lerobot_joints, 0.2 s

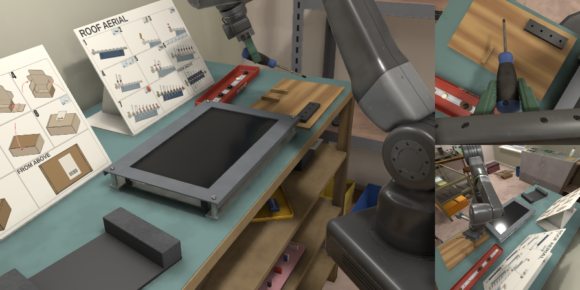R joints -19 47 56 -21 89 -53, 656 57 145, -8 -40 -91, -96 26 -3, 32. Torso joints 354. Base. Camera -507 599 549, 83 -30 -47, -36 -93 -4
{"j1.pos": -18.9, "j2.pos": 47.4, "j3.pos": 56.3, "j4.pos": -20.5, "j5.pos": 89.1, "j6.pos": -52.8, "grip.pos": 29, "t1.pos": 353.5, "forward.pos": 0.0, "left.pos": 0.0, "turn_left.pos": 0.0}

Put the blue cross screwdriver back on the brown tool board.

{"j1.pos": -22.3, "j2.pos": 42.8, "j3.pos": 71.8, "j4.pos": -30.9, "j5.pos": 76.8, "j6.pos": -58.9, "grip.pos": 1, "t1.pos": 353.6, "forward.pos": -0.1, "left.pos": 0.0, "turn_left.pos": 0.0}
